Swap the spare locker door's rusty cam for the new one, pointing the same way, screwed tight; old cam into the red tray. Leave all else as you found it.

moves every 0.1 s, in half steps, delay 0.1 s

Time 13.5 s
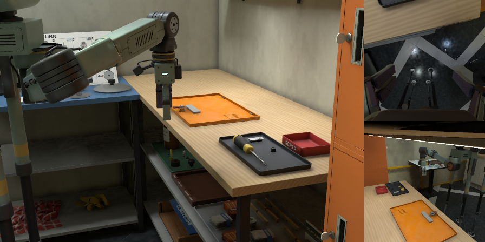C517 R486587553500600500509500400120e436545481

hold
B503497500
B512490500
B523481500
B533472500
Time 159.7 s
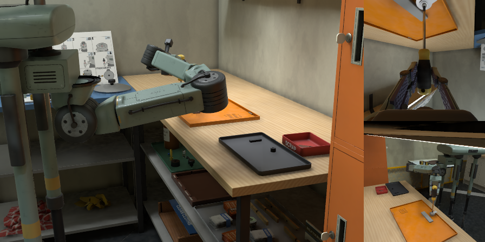C517 R496577683533531589406500534032e518572549

R500486500e497478495
R500470500
R500458498
R506458491496498499500
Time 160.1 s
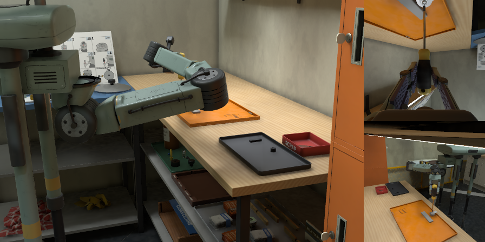C517 R496573683532532589406500533032e517567549

R530464461480494500500
R550474428463488501500
R561486404455484502500
R562500398451482501500e486474432
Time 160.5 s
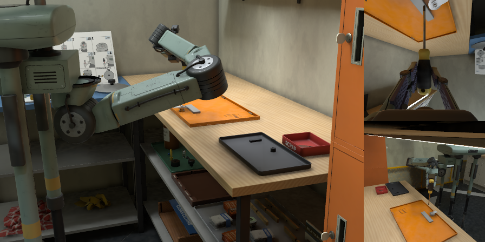C517 R503566672526548584404505527032e514555535

R563510394447482500500e491490449
R561520394447482502500
R558526389449482502500
R551532390451482501500
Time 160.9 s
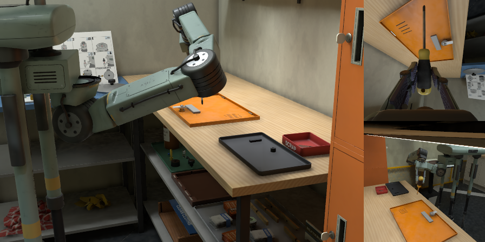C517 R517568649516577562401512511032e512554525

R549540393451484499500
R547546391451484499500
R548548389453486501500
R545548391457488502500
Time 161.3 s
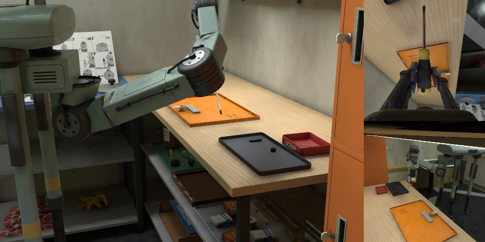C517 R527577625510593534401513493032e510552520

R539552389457486500500
R537554389457486500500
R537554391459488500500
R535554389462488499500
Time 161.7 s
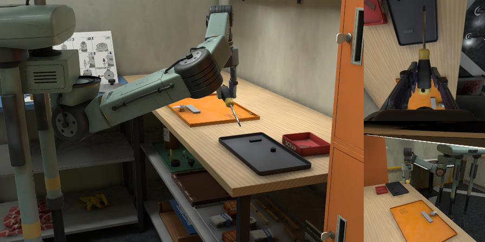C517 R536588601507600506402508480032e508552513

R530554396464488499500
R528552404465490500500
R522544425474492499500
R517536444482494501500
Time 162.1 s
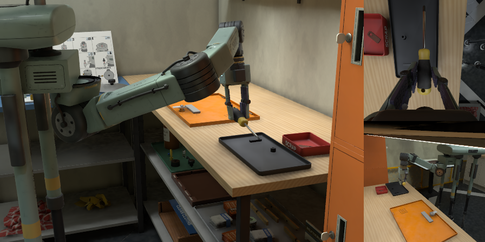C517 R542599580508598482404502471032e506553507

R510530471490498500500
R504528489
R500522498498500500500
R500514500
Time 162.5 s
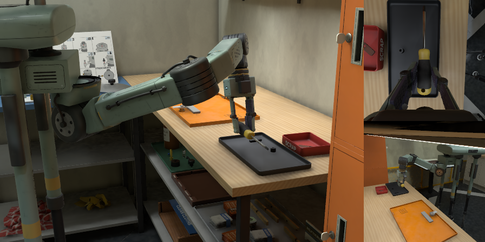C517 R544606574508597476405500469032e506555506

hold
hold
hold
R498506498
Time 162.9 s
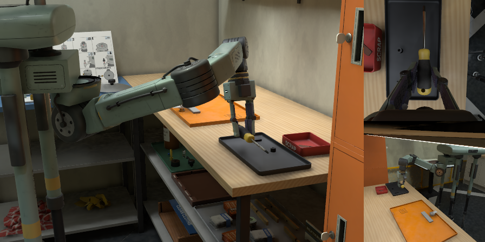C517 R544607575508597475405500469032e506556506

R498516498
R498524500
R500528500e506520499
R500526500
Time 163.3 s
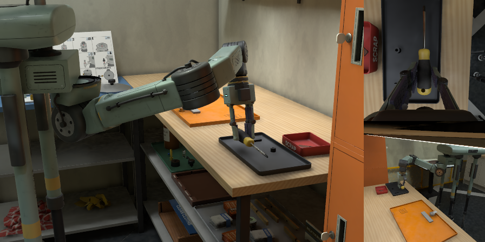C517 R544612574508597475405500469032e507559505

R500518500
R500512500
R500508500
R500506500
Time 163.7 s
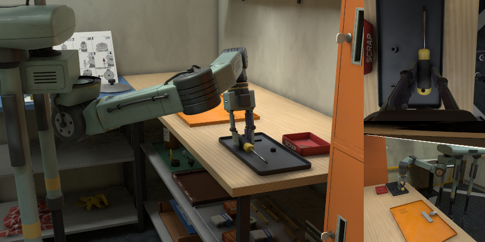C517 R544615574508597475405500469032e508560505

hold
hold
hold
R500502500498500500514
hold
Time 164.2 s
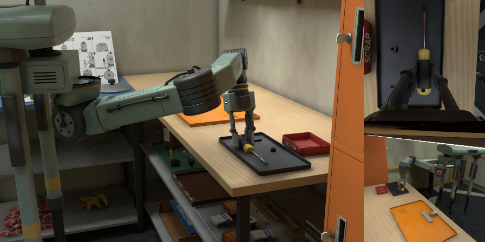C517 R544615574508597475405500469032e508560505

hold
hold
hold
hold
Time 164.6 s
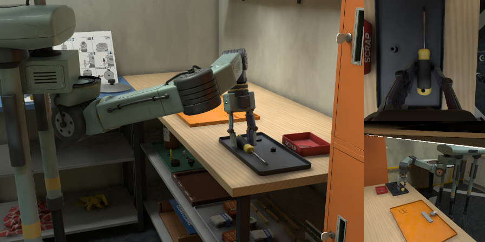C517 R544615574508596474405500469046e508560505

R500496500
R500492500
R498482500
R498468500
R500460500
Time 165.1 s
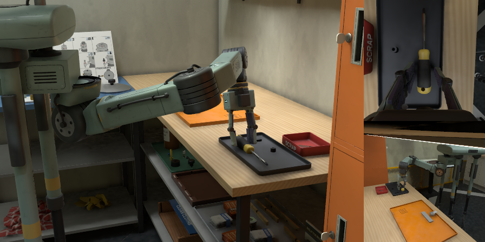C517 R543612574508596474405500469046e507558505

R502460500
R500448500
R500424502
R500416500
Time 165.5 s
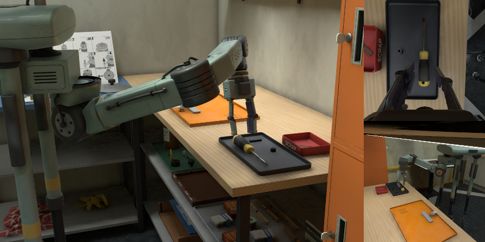C517 R544601574508596475405500469046e505552507

R500428500
R500446500500500500500
R500462500
R500472500
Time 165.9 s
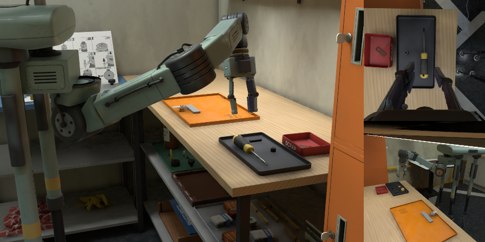C517 R544587574508596475405500469046e503547509

R500482502
R500488500
hold
hold
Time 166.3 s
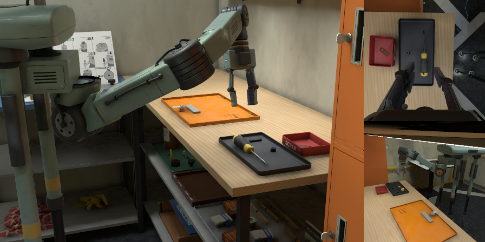C517 R543583574508596475405500469046e503545509

hold
hold
hold
hold
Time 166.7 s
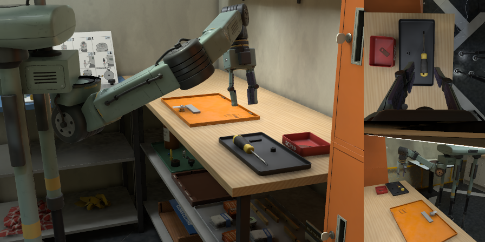C517 R543583574508596475405500469046e503545509

hold
hold
hold
hold
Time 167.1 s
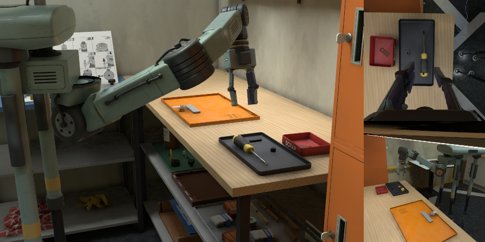C517 R543583574508596475405500469046e503545509

done
